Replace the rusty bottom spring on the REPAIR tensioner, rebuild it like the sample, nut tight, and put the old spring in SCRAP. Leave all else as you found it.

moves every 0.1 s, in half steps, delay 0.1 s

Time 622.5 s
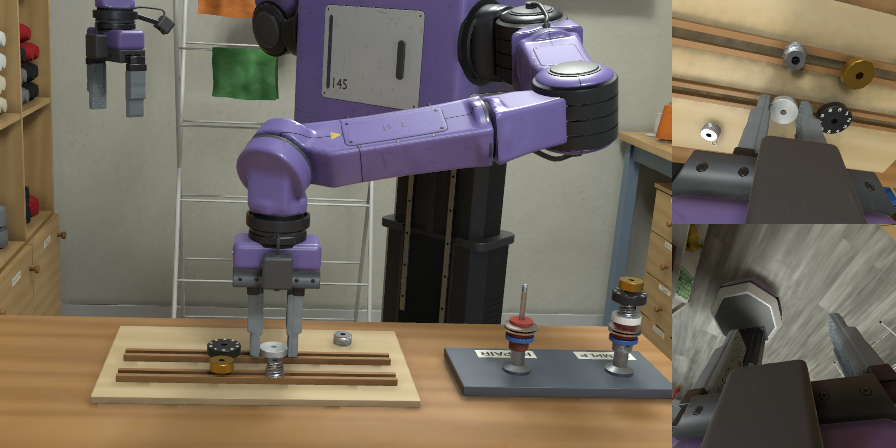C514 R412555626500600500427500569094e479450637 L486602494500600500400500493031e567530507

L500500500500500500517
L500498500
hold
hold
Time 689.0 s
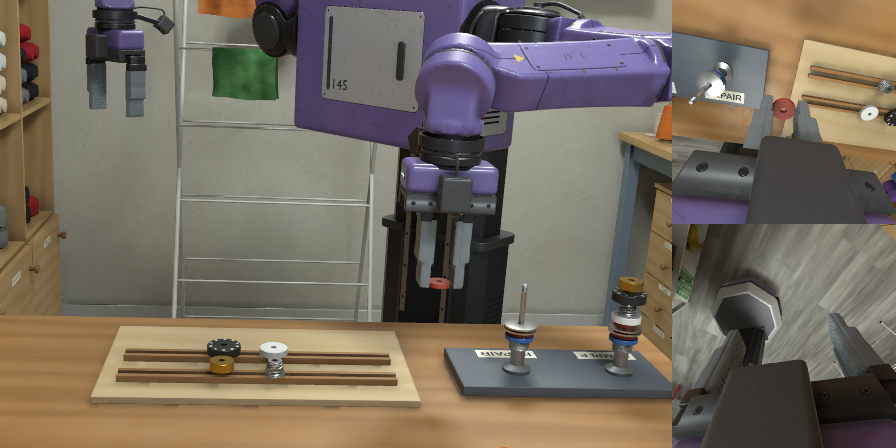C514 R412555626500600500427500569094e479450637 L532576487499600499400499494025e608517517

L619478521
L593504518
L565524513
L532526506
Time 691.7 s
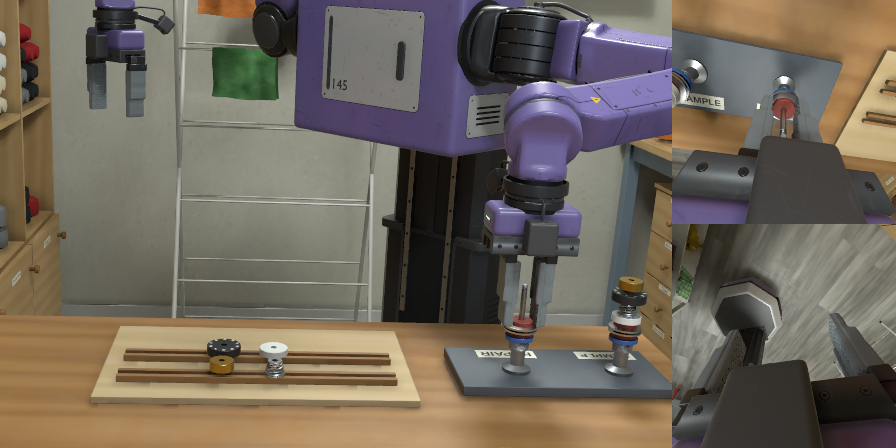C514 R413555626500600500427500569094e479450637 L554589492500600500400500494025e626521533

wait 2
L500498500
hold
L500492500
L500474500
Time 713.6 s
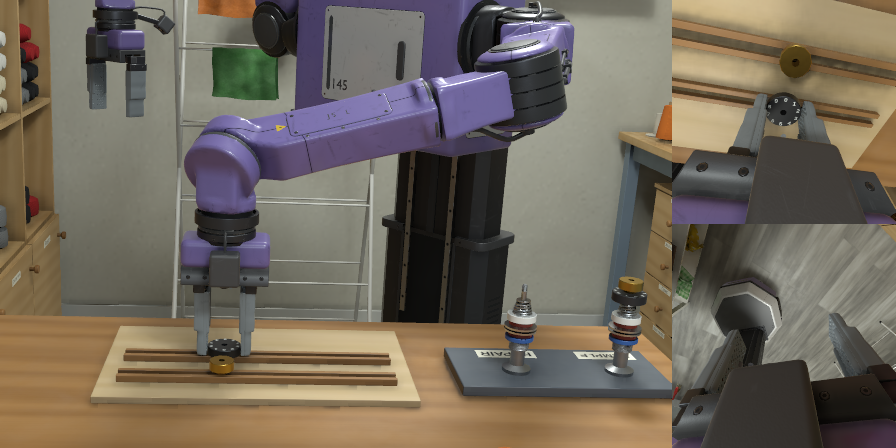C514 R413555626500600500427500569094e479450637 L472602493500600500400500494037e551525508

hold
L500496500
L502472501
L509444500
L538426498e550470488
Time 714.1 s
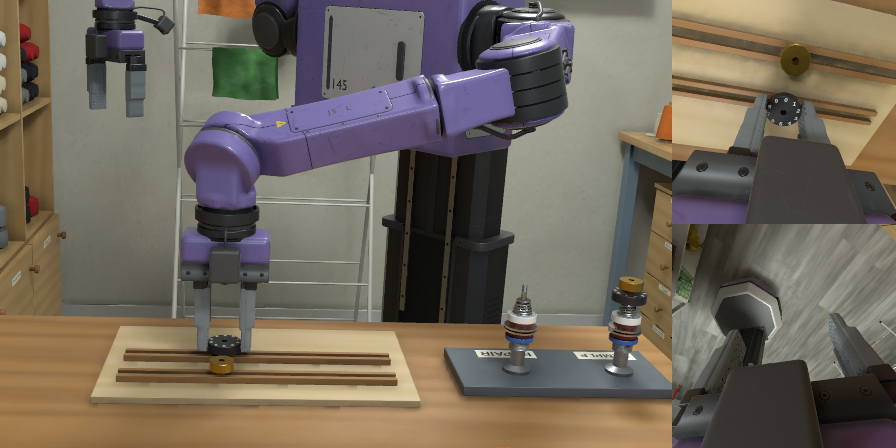C514 R412555626500600500427500569094e479450637 L472599494500600500400500494037e551524508

L572428498
L603440498
L619454496
L628464496
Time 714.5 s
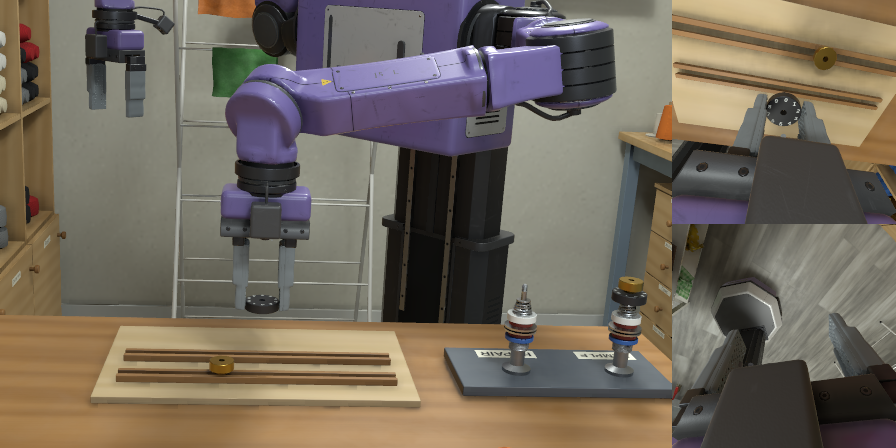C514 R412555626500600500427500569094e479450637 L482588493499600499400499494037e564518506

L630466497e624494514
L630466497
L630466497
L628466496
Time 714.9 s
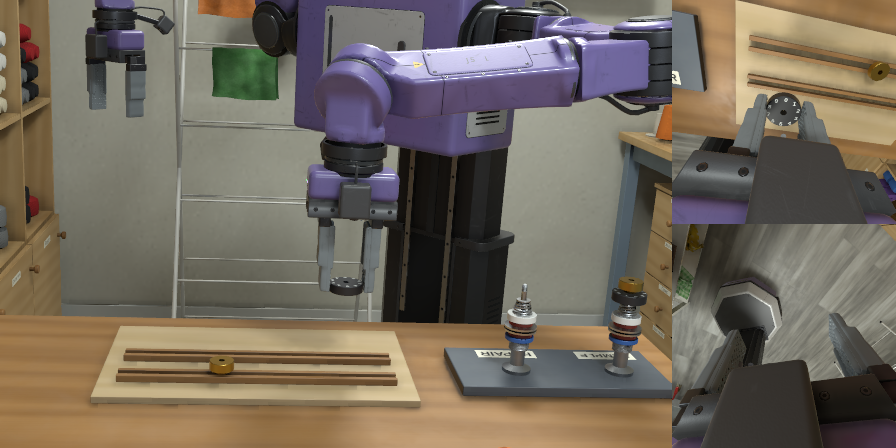C514 R412555626500600500427500569094e479450637 L508581492499600499400499494037e587516508

L630466497
L628466496
L630468497
L629476499
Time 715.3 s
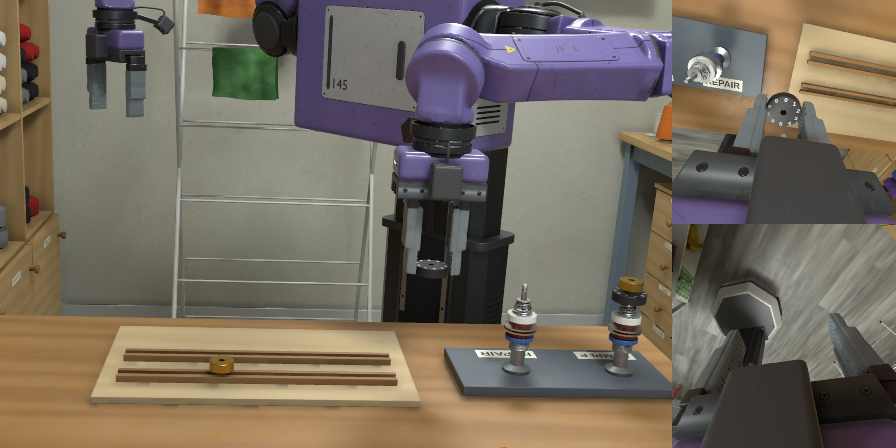C514 R413555626500600500427500569094e479450637 L531574492499600499400499494037e608516517

L625486497
L600508499
L570524498
L536524499
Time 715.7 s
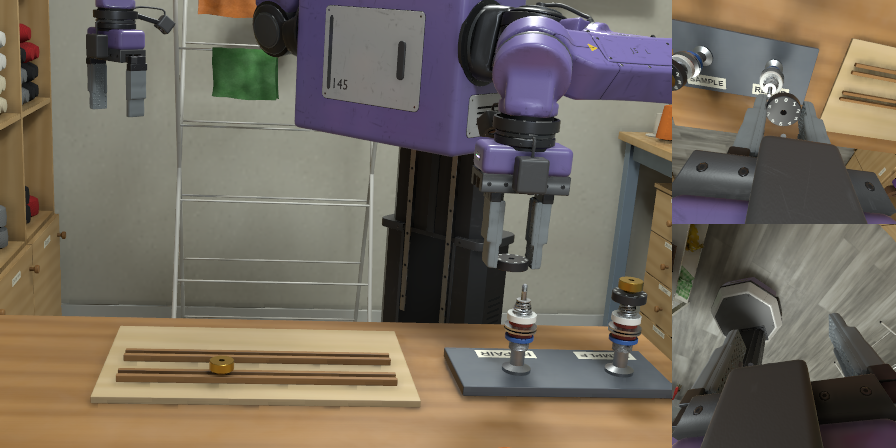C514 R413555626500600500427500569094e479450637 L551573492499600500400499494037e624520531

hold
L503504499
hold
hold
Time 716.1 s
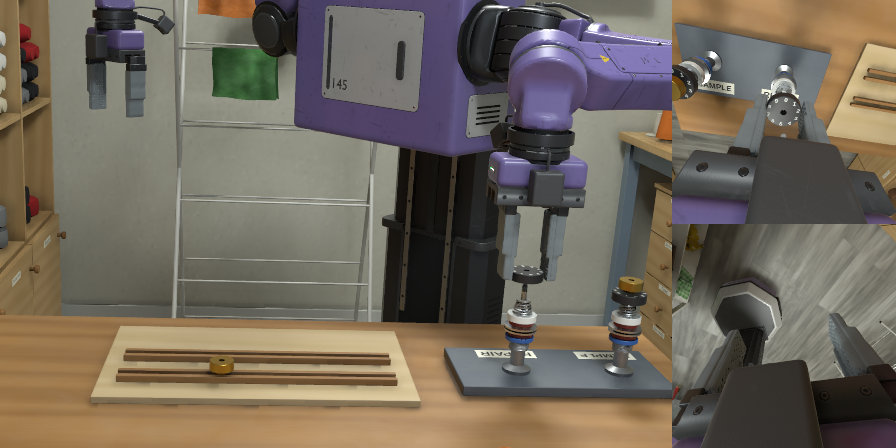C514 R412555626500600500427500569094e479450637 L554575491500600500400500494037e627521534

L499506502
L499512502
L499520502
L500522500
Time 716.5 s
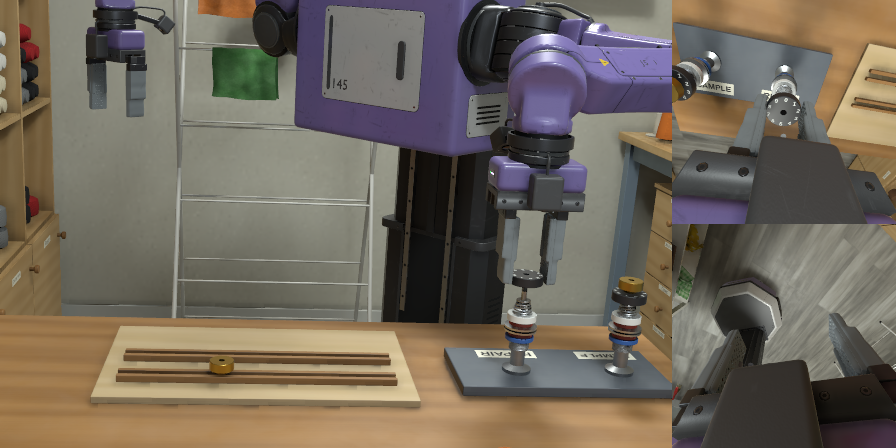C514 R413555626500600500427500569094e479450637 L554577491500600500400500494037e627521534

L500516500
hold
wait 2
L500506500
L500512500
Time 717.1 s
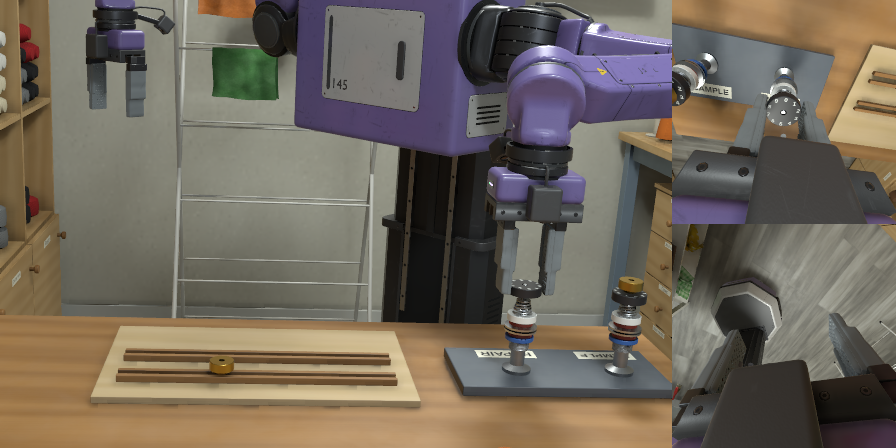C514 R413555626500600500427500569094e479450637 L554579491500600500400500494037e627521534

L500512500
hold
hold
hold
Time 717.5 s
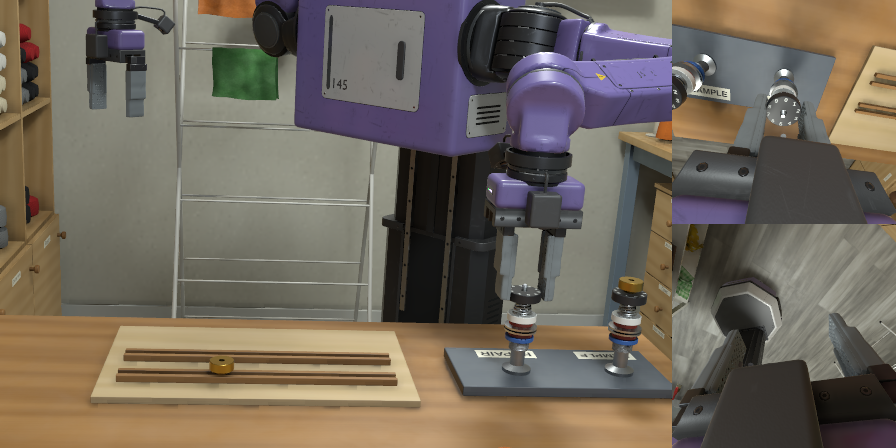C514 R413555626500600500427500569094e479450637 L554581491500600500400500494037e626521534

L502500501500500500511
hold
L500498500
hold
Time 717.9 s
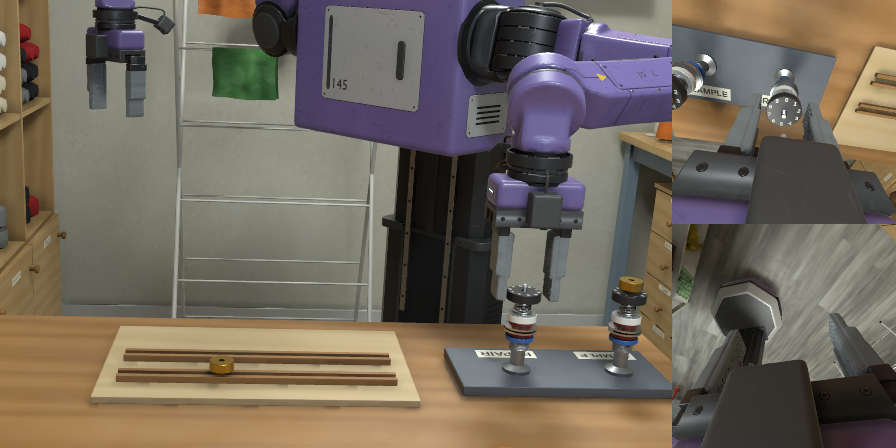C514 R413555626500600500427500569094e479450637 L554581491500600500400500494048e627521534

hold
hold
L500494500
L500472500
L496448500500498500500
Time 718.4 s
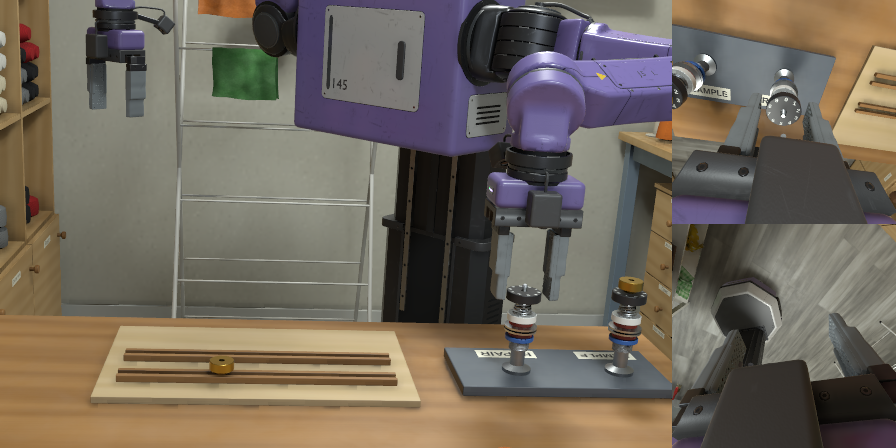C514 R413555626500600500427500569094e479450637 L554581491500600500400500494048e626521534

L464446496500490500500
L429460491500482500500
L396490486501476498500
L380514483500474500500
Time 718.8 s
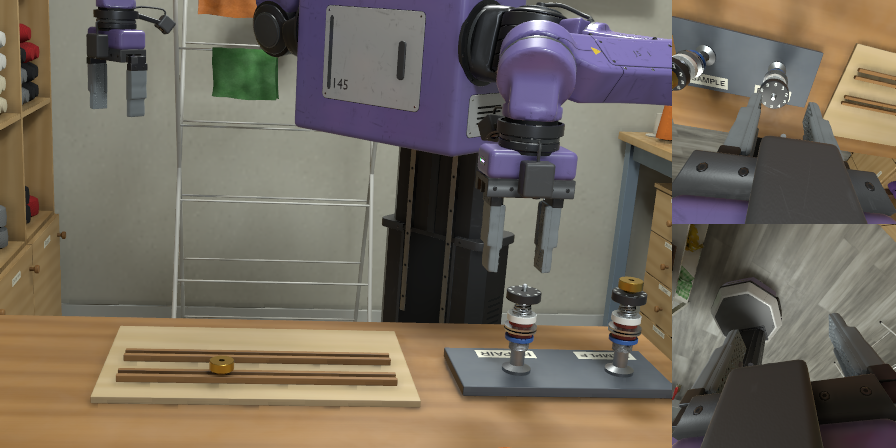C514 R413555626500600500427500569094e479450637 L549572491500600500401500489048e623520530

L371530483500474500500
L371534483499472502500e392488429
L369534482499472502500e383494438
L369536482499474502500e383500449
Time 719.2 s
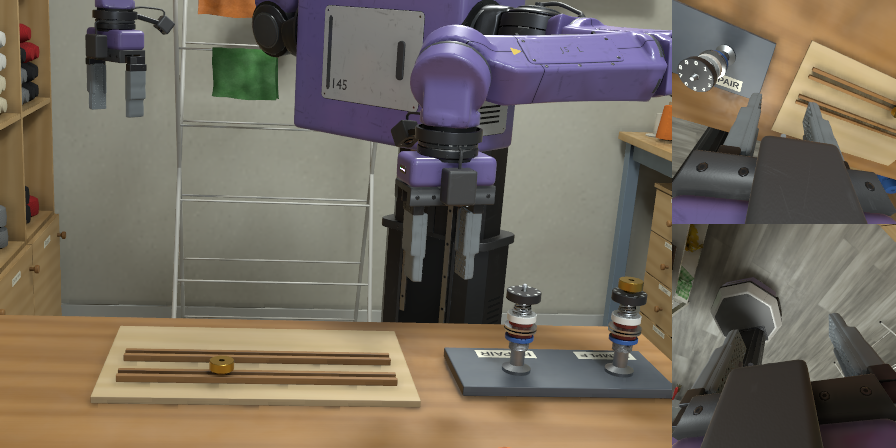C514 R412555626500600500427500569094e479450637 L527576488501600500404501472048e605516516

L369536482499474502500e374498458
L369536482499474502500e373502469
L369534482499472502500e372510480
L371536483497474501500
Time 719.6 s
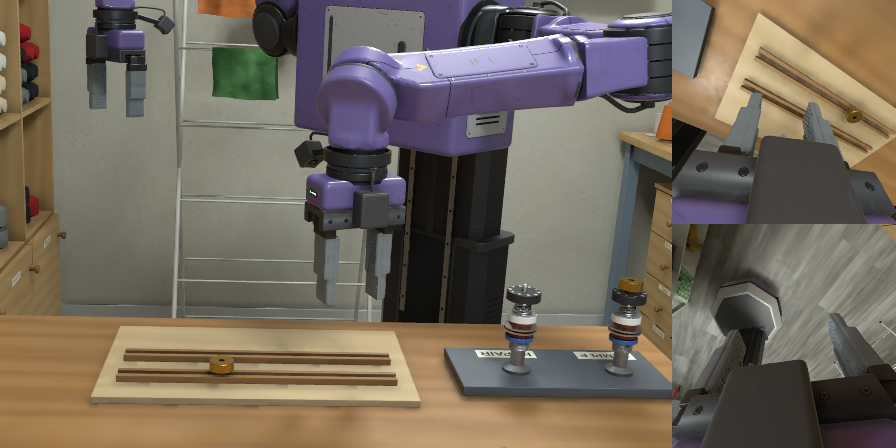C514 R413555626500600500427500569094e479450637 L503582484501600501410501456048e582515507

L372536481497474501500
L380538483497476501500
L409546486499482502500
L443552491e435536516
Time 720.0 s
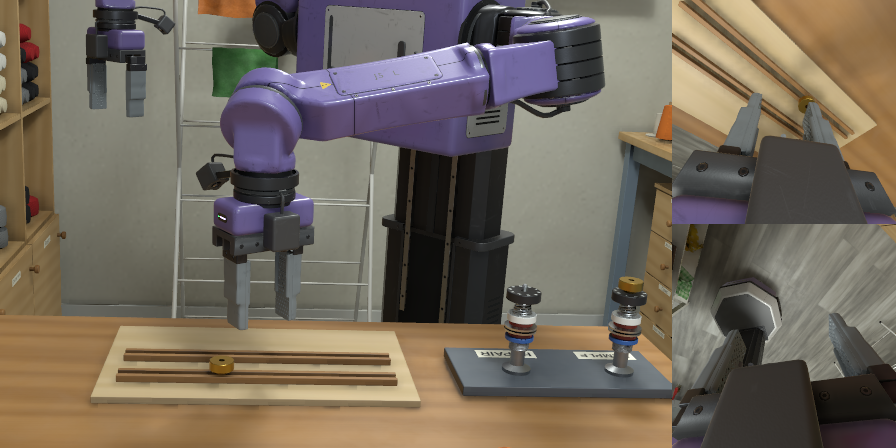C514 R413555626500600500427500569094e479450637 L483588482501600501417501444048e558518507

L476540495e472528509
L493522497
hold
hold
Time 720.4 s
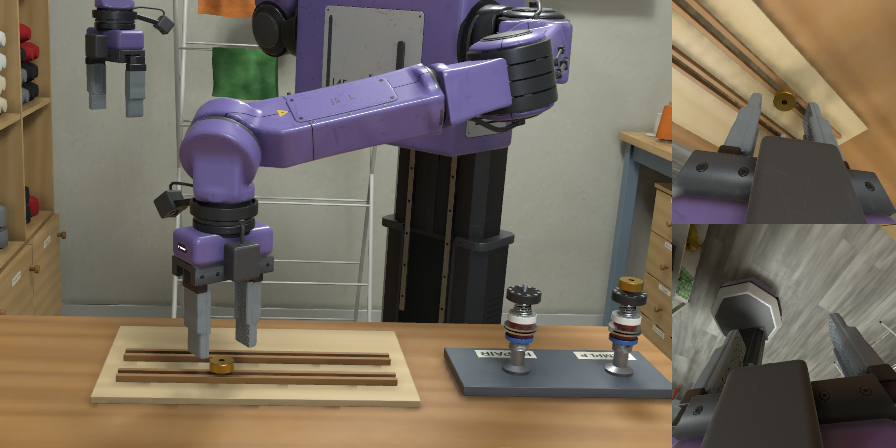C514 R412555626500600500427500569094e479450637 L472596480501600501421501439048e549522509

hold
L500512500
L500526500
L500534500
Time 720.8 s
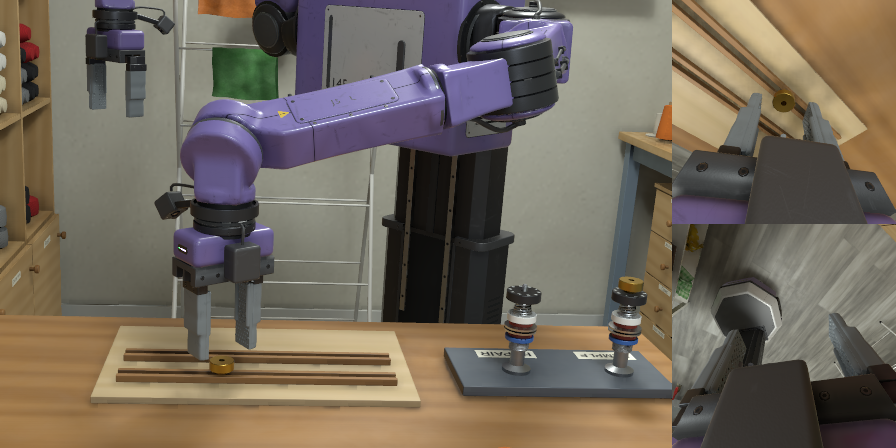C514 R412555626500600500427500569094e479450637 L472596480500600500421500439048e549523509

L500528500
L500516500
hold
hold
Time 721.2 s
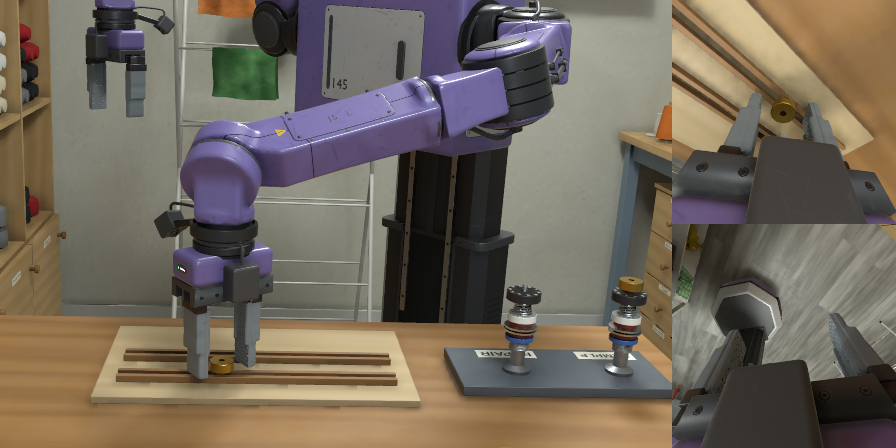C514 R413555626500600500427500569094e479450637 L472601480500600501421501439048e548525509

hold
L500500500
L500500500500500500460
L500500500500500500460
L500500500500500500460
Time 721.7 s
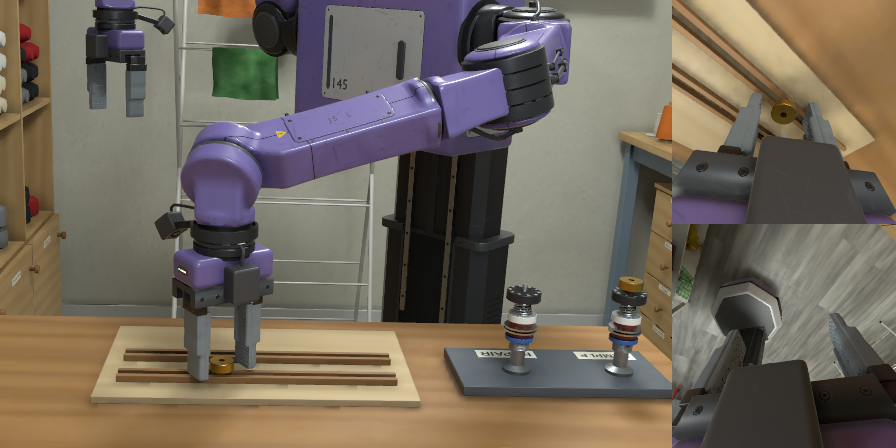C514 R413555626500600500427500569094e479450637 L472602480500600500421500439048e548525509

L500500500500500500490
L500496500500498500490
L502472501500494500490
L508444502500490500500
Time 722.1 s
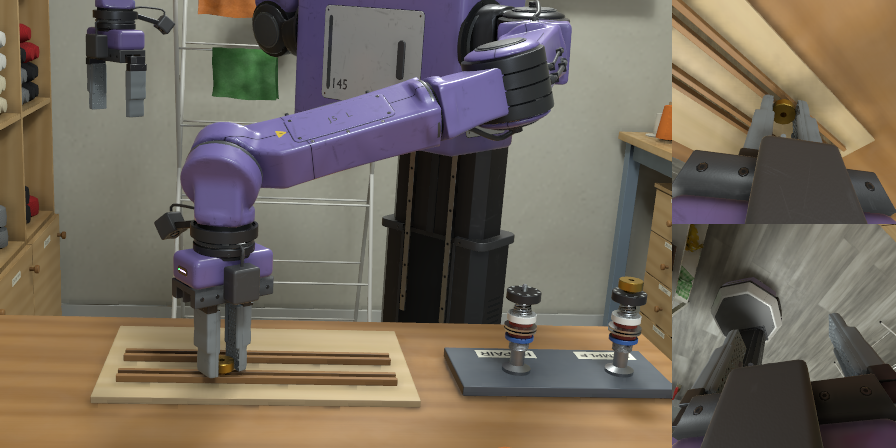C514 R413555626500600500427500569094e479450637 L472602480500600500421501439024e548525509

L536426504500486500500e552462485
L570424511500484500500e587464479
L601436515500484500500
L618448516500484500500
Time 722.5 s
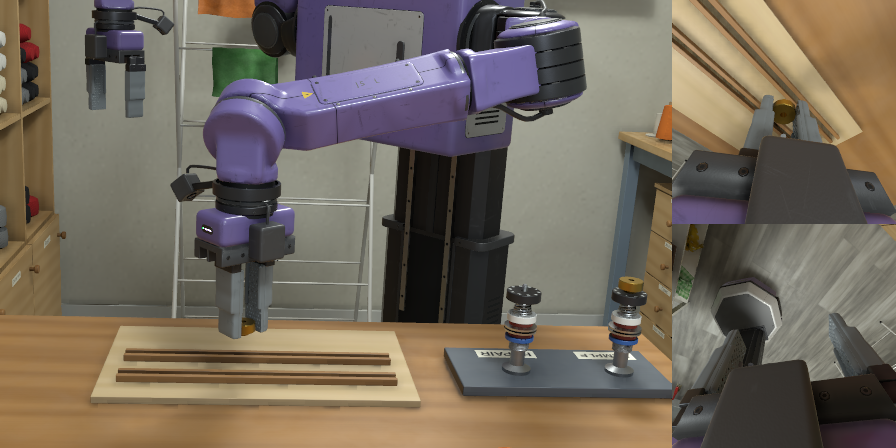C514 R412555626500600500427500569094e479450637 L480589481500600500427500432024e556519507

L625460517501484498500
L627462518503484499500
L626462519503486499500e627494522
L626460519503486499500e624502532
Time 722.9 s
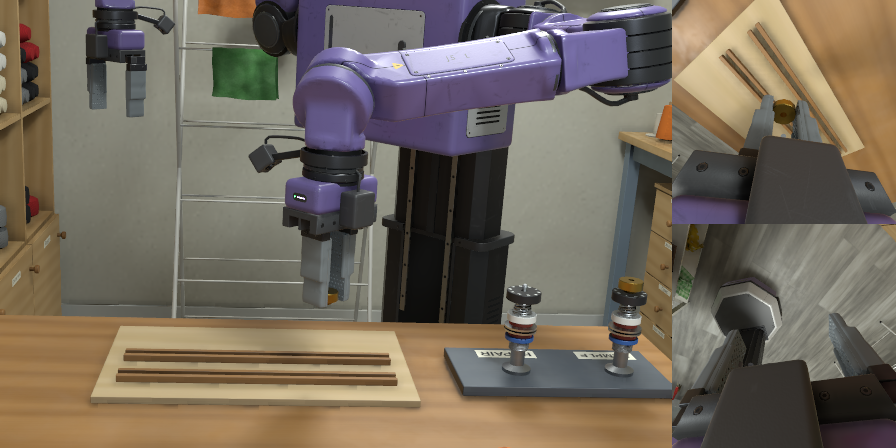C514 R412555626500600500427500569094e479450637 L502581484499600499434499425024e579513507

L627462518501484498500
L627462518501484498500
L627462518502484496500
L627462518502484496500
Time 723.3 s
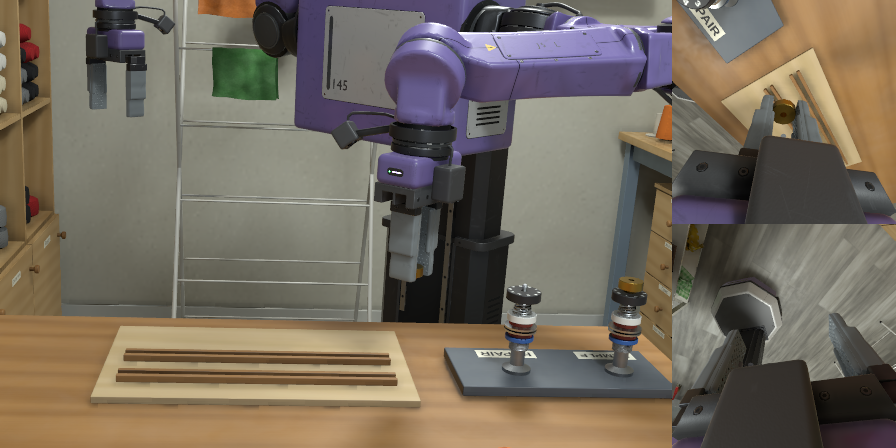C514 R413555626500600500427500569094e479450637 L525574487499600499441499419024e602514514

L625462517501484498500
L620466517501486498500
L601478515501490498500
L575492511
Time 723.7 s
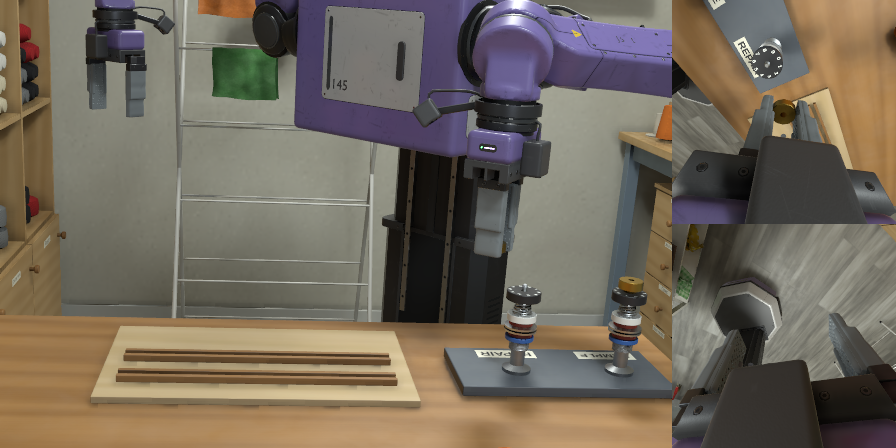C514 R413555626500600500427500569094e479450637 L547568490499600499449499414024e620519527

L541500506
L517500501
hold
hold
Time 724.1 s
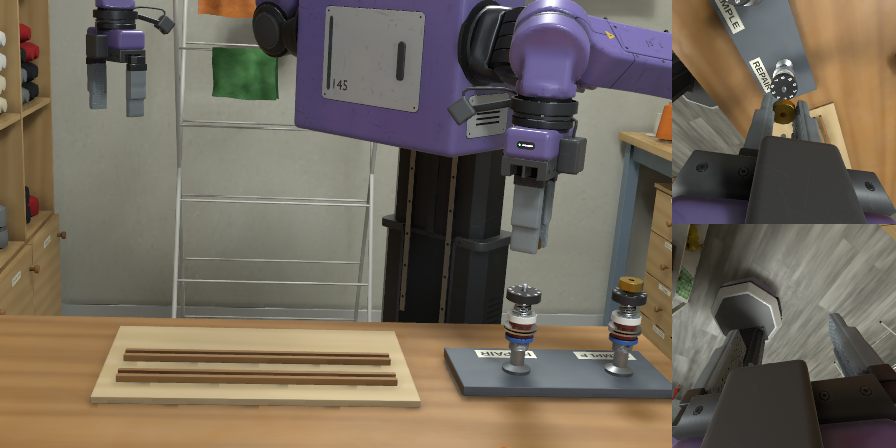C514 R413555626500600500427500569094e479450637 L554567492500600500450500413024e626522534

hold
L502516501
L500532500
L500544500
L500542500
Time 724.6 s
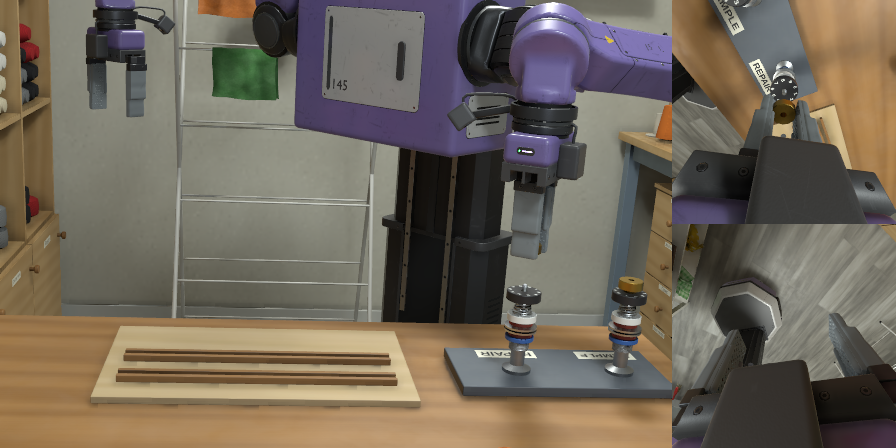C514 R413555626500600500427500569094e479450637 L554569491500600500450500413024e626523534

L500532500
L502522501
L500516500
L500514500
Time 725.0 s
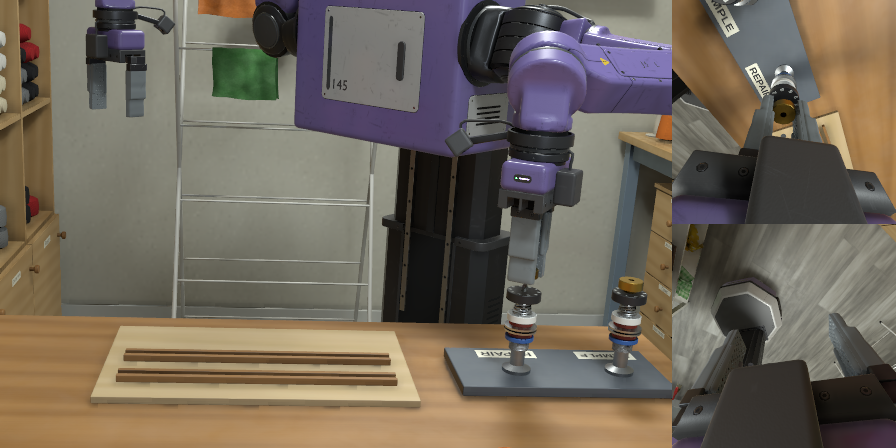C514 R413555626500600500427500569094e479450637 L554576491500600500450500413024e626523534

hold
hold
L500502500
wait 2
L500502500500546500500
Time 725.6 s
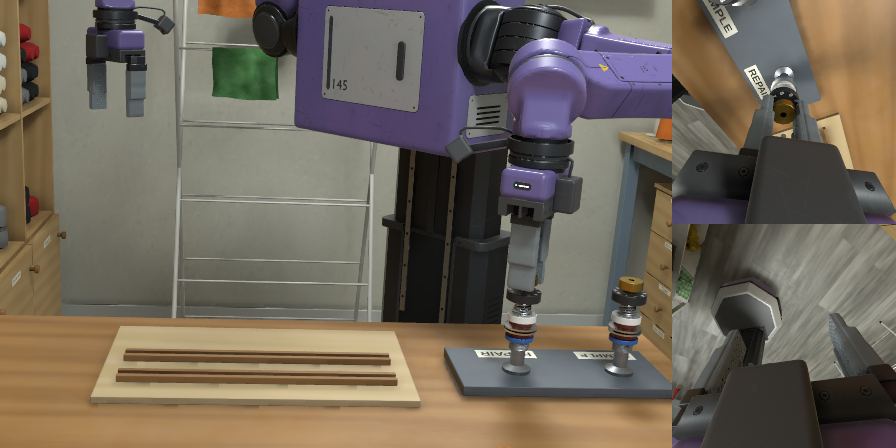C514 R413555626500600500427500569094e479450637 L554578491500600500450500413024e626523534

L500502500500594500500
L500502500500628500500
L500502500500634500500
L500502500500636500500
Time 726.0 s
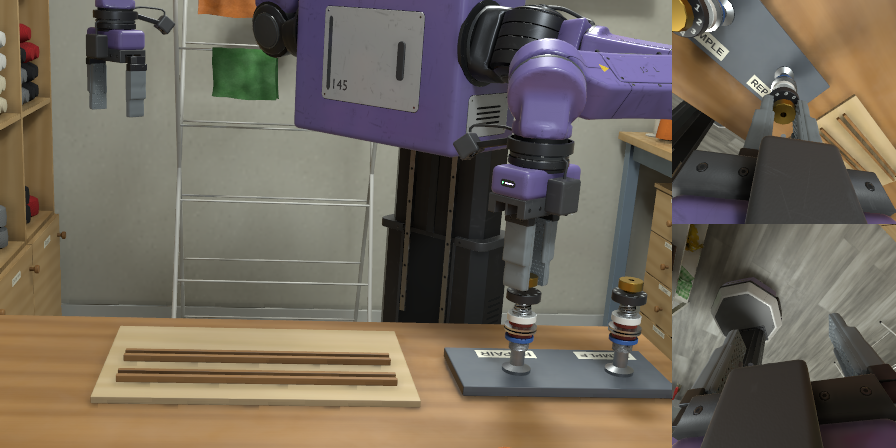C514 R413555626500600500427500569094e479450637 L554578491500600500423500436024e626523534

L500502500500636500500
L500502500500636500500
L502502501500636500500
L502502501500636500500
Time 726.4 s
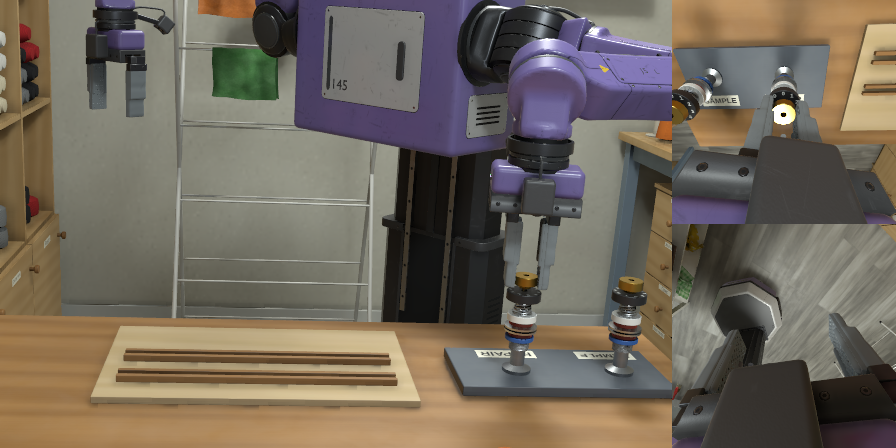C514 R413555626500600500427500569094e479450637 L554578491500600500403500525024e626524534

L502502501500636500500
L500502500500636500500
L500502500500636500500
L500502500500636500500
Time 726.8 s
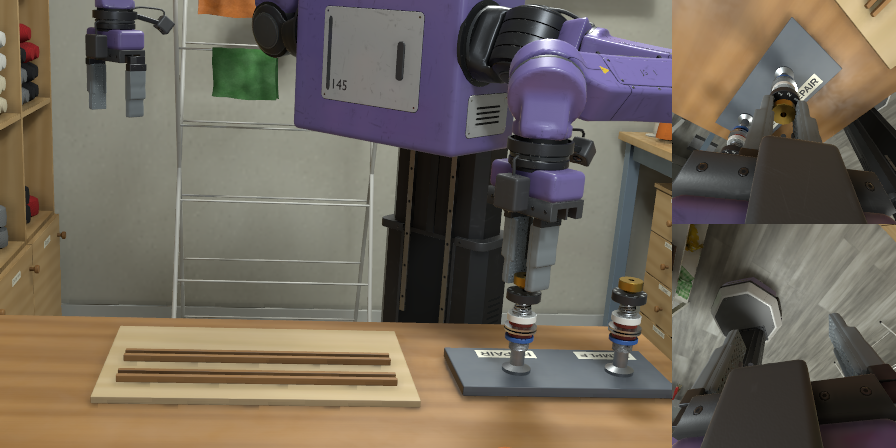C514 R412555626500600500427500569094e479450637 L554578491500600500455500589024e626525534

L500502500500636500500
L500502500500634500500
L500502500500634500500
L500502500500634500500
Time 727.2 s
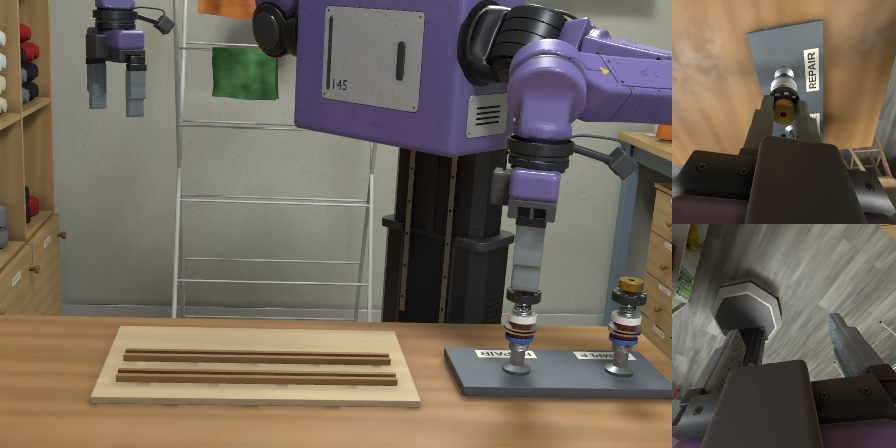C514 R413555626500600500427500569094e479450637 L554578491500600500527500596024e626526534

L500502500500636500500
L500502500500636500500
L500502500500636500500
L500502500500634500500
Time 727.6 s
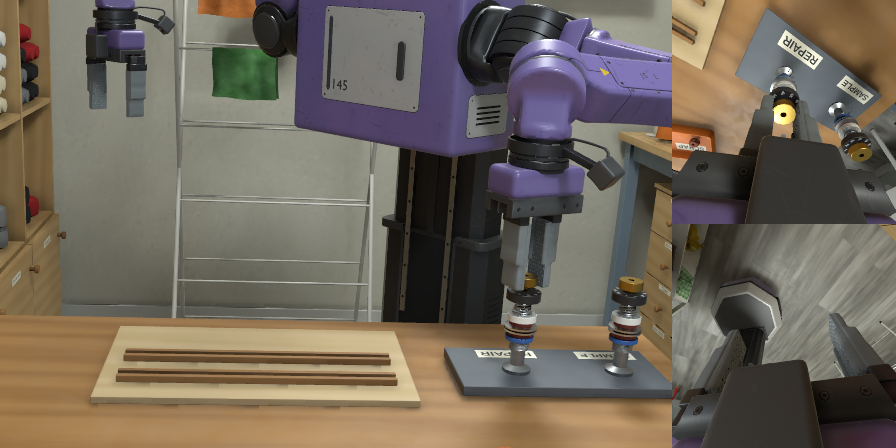C514 R413555626500600500427500569094e479450637 L554578491500600500594500534024e626527534

L500502500500634500500
L500502500500634500500
L500502500500636500500
L500502500500636500500
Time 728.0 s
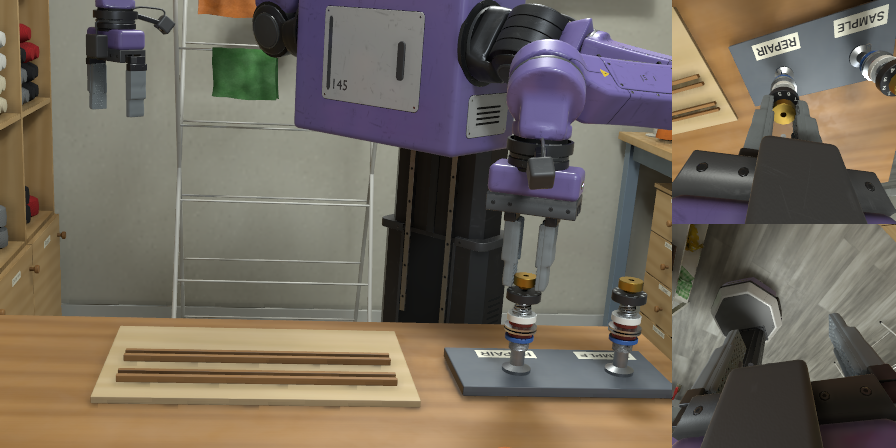C514 R413555626500600500427500569094e479450637 L554578491500600500588500453024e626529535

L500502500500628500500
L500502500500588500500
L500502500500544500500
hold
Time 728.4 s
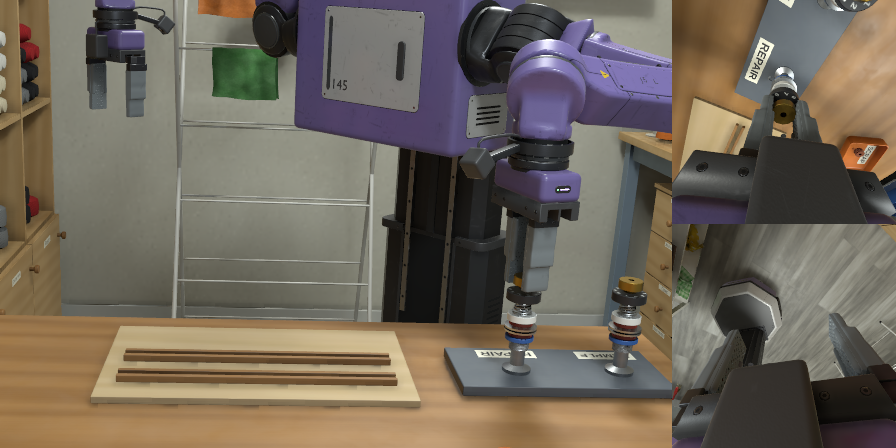C514 R413555626500600500427500569094e479450637 L554578491500600500531500405024e626530535

hold
hold
L500502500500494500512
L500502500500482500500
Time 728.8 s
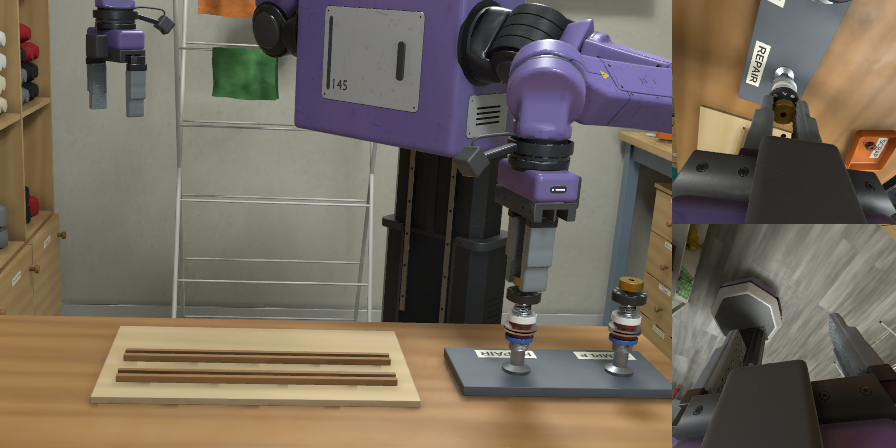C514 R413555626500600500427500569094e479450637 L554578491500600500525500403024e626530535

L500500500500444500500
L500498500500404500500
L500498500500378500500
L500500500500368500500
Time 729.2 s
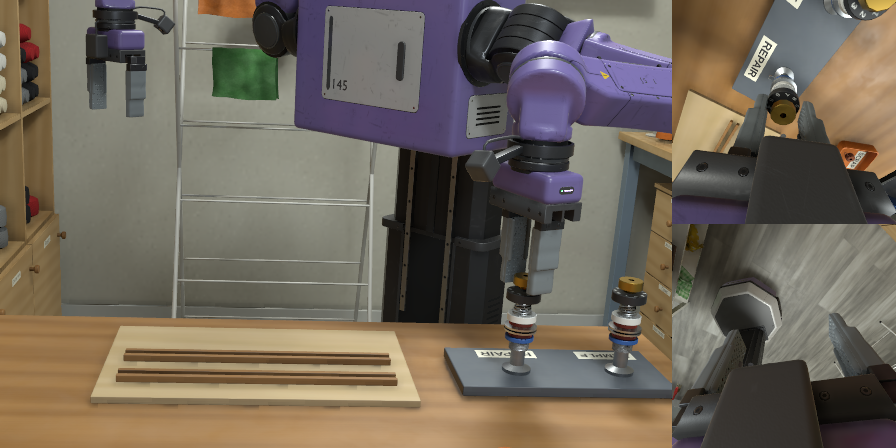C514 R413555626500600500427500569094e479450637 L554578491500600500552500415036e626529535

L500500500500366500500
L500500500500366500500
L498500499500366500500
L500500500500366500500
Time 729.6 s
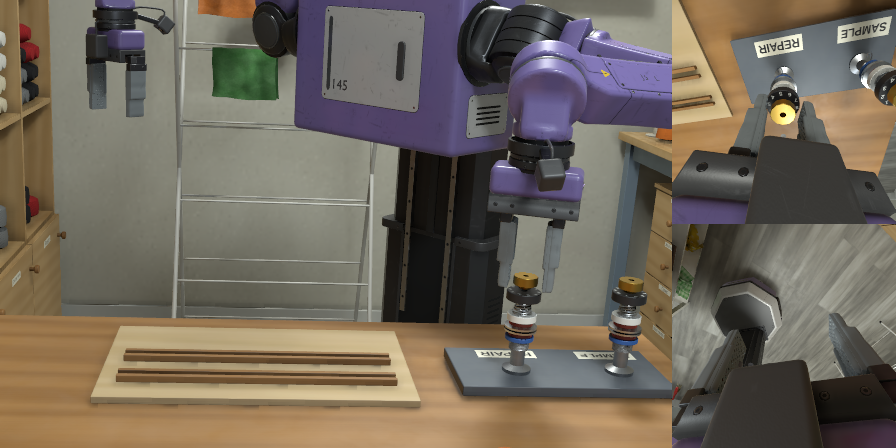C514 R413555626500600500427500569094e479450637 L554578491500600500598500481036e626528535

L500500500500366500500
L500498500500366500500
L499500502501366498500
L499500502501366498500
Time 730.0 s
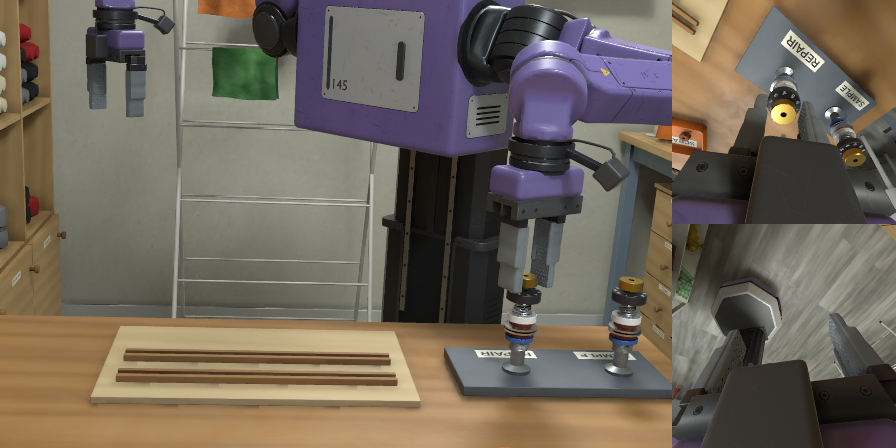C514 R413555626500600500427500569094e479450637 L554578491499600500579500561036e626526535

L500500500500368500500
L500498500500368500500
L500500500500366500500
L500500500500366500500
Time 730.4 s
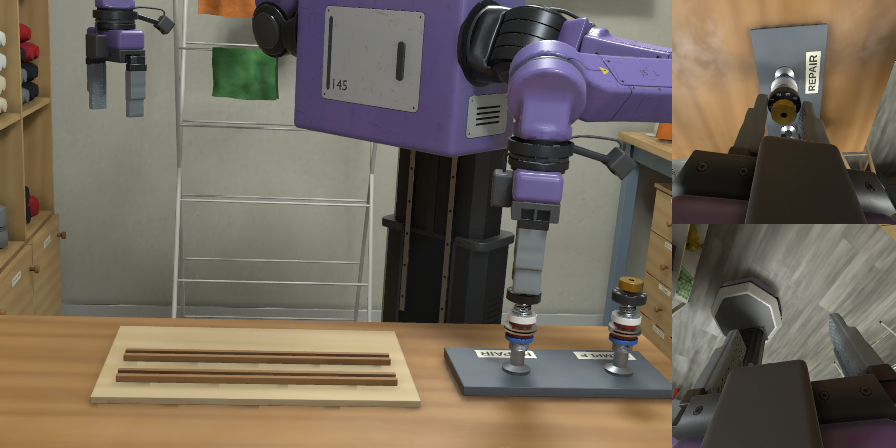C514 R412555626500600500427500569094e479450637 L554578491500600500508500600036e626525534

L500500500500366500500
L500498500500366500500
L499498502500366500500
L500500500500366500500
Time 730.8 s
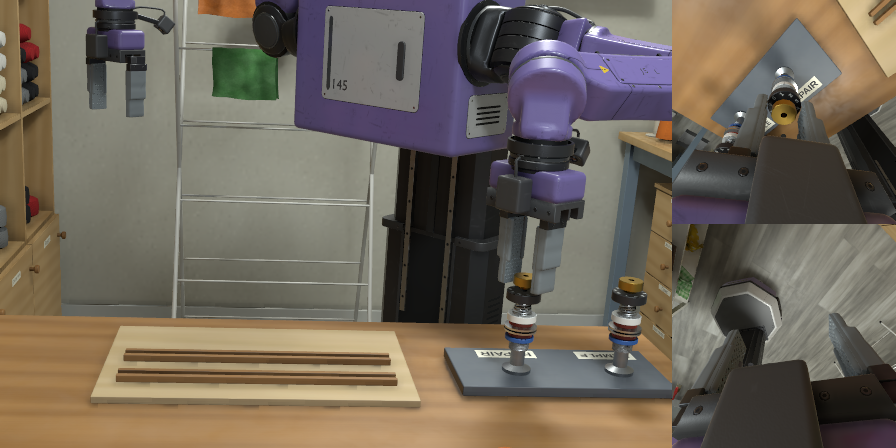C514 R413555626500600500427500569094e479450637 L554578491500600500439500579036e626524534

L500500500500366500500
L500500500500366500500
L500498500500366500500
L500500500500366500500
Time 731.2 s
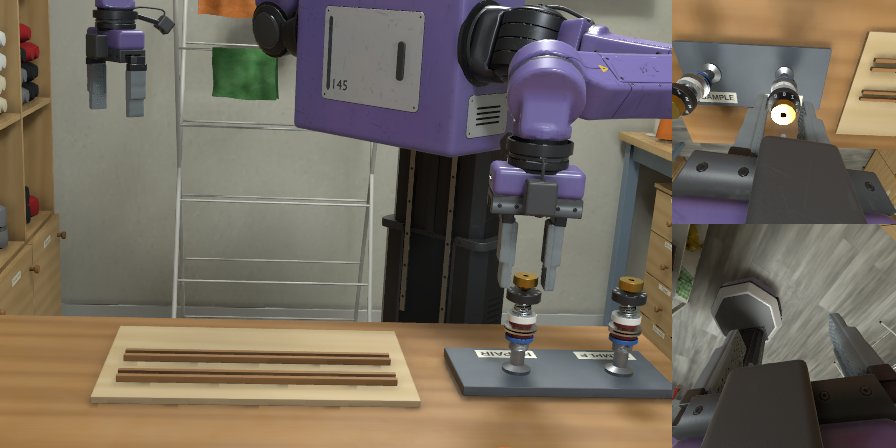C514 R413555626500600500427500569094e479450637 L554578491500600500400500508036e626523534

L500500500500366500500
L500500500500374500500
L500500500500414500500
L500500500500458500500
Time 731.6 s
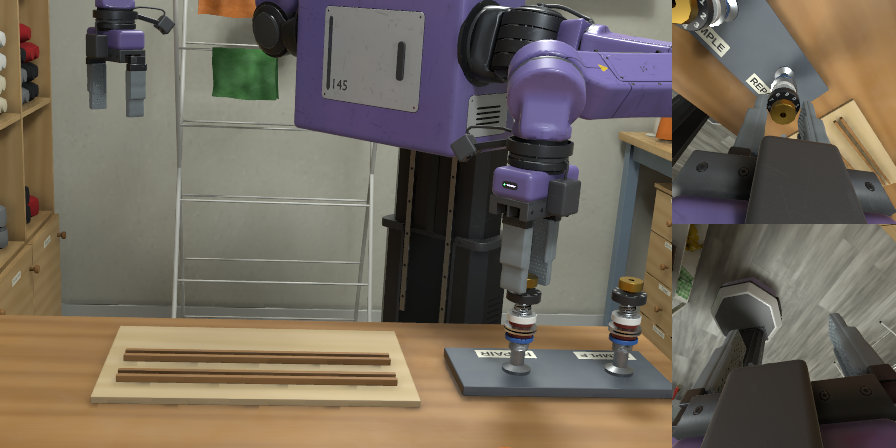C514 R413555626500600500427500569094e479450637 L554578491500600500435500424036e626522534

hold
hold
hold
L500498500500500500464
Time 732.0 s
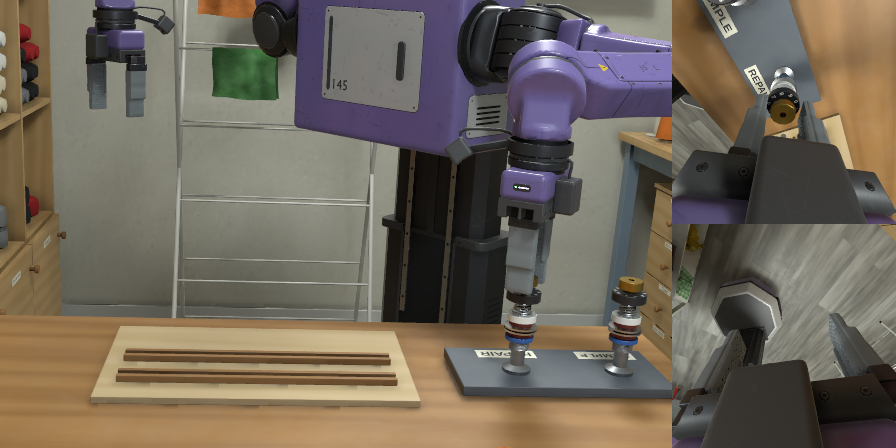C514 R413555626500600500427500569094e479450637 L554578491500600500450500413036e626522534

hold
hold
L500500500
L500500500500526500500
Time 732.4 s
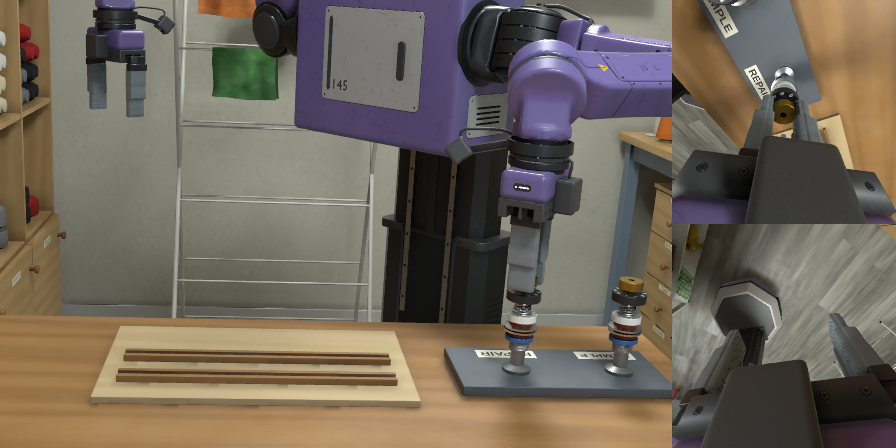C514 R413555626500600500427500569094e479450637 L554578491500600501450501413024e626522534

L500500500500570500500
L500500500500610500500
L500500500499630502500
L500500500500634500500
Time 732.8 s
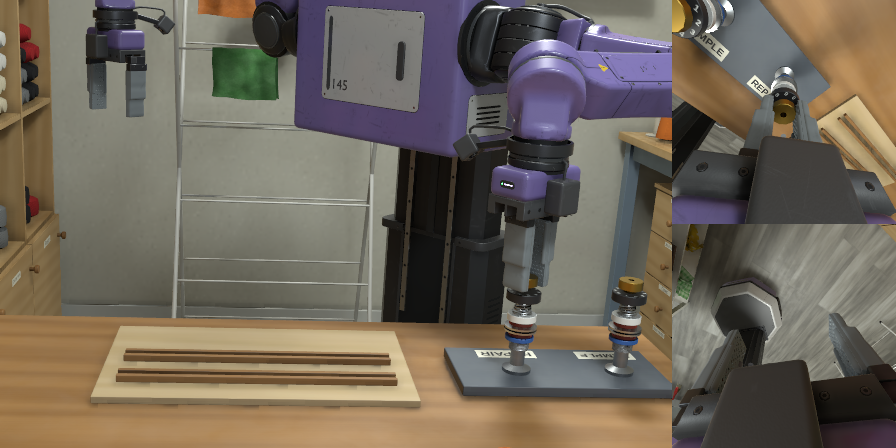C514 R413555626500600500427500569094e479450637 L554578491500600500417500444024e626522534

L500500500500634500500
L500500500500634500500
L500500500500634500500
L500500500500636500500
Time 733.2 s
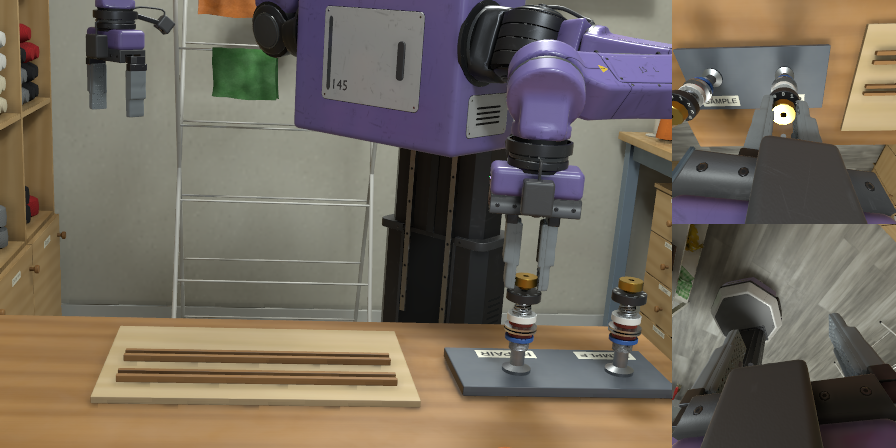C514 R413555626500600500427500569094e479450637 L554578491500600500403500525024e626523534

L500500500500636500500
L500500500500636500500
L500500500500634500500
L500500500500634500500
